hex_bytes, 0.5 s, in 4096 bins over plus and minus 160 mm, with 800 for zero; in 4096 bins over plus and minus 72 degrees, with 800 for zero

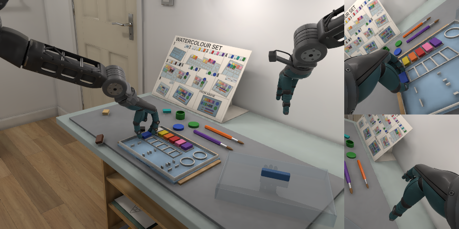R 338 328 840, 0 100 -1, 19 1 98, 96, tips 15 -12 123, 21 106 124, 4 106 125, -13 107 122. L -75 469 903, 0 100 0, -72 0 -69, 33, tips 15 -23 124, 24 -71 125, 6 -71 125, -10 -42 56. Base. Camera 507, 1 41 91, 100 -3 0

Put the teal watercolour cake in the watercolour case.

80080080080080080000080080080080080080080080080080080080066353E7007FE7FD8E89F980080080080080080080080C80780081084E800800800
